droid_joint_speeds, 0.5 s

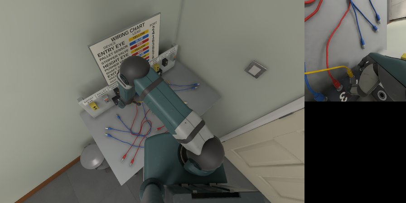R joints -44 62 103 -15 -101, 486 359 77, 77 -8 -63, -42 69 -59, 13, tips 17 28 106, 17 67 108, 6 43 74. Torso joints 859. Camera 4 172 941, 47 -1 -88, -2 -100 0

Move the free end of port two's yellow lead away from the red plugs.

[0.31, -0.10, 0.41, -0.49, 0.89, 0.86, 0.000, 0.000, 0.000, 0.000, 0.000, 0.000, 0.000, 0.000, 0.000, 0.000]
